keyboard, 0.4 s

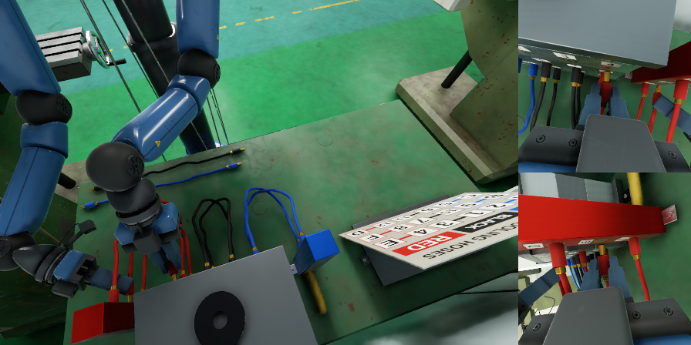R -313 548 36, 86 43 -25, -48 87 -15, 16. L -194 483 73, 15 86 -49, -96 0 -29, 15. Base. Camera 667, -3 87 50, 100 4 0

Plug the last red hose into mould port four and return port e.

R> d5 r1 s17 x15 L> d5 s17 x15
